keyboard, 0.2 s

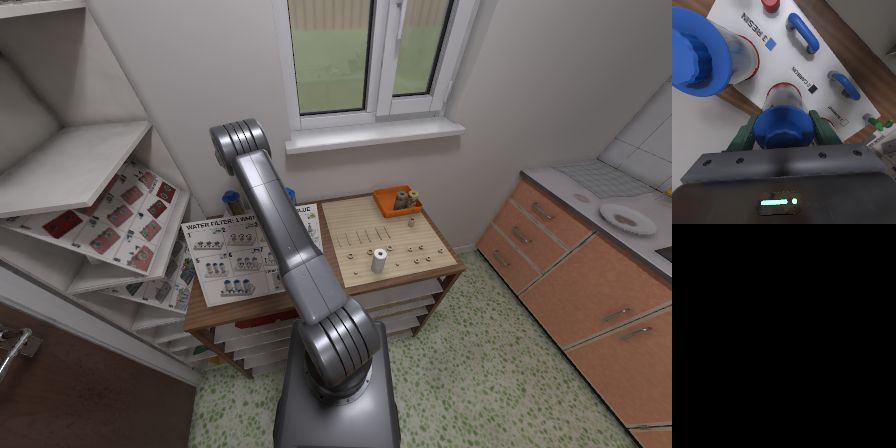R -322 640 761, 0 100 0, -59 0 -81, 71. Base. Camera 777, 0 72 69, 100 0 0

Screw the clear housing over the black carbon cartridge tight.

> z15
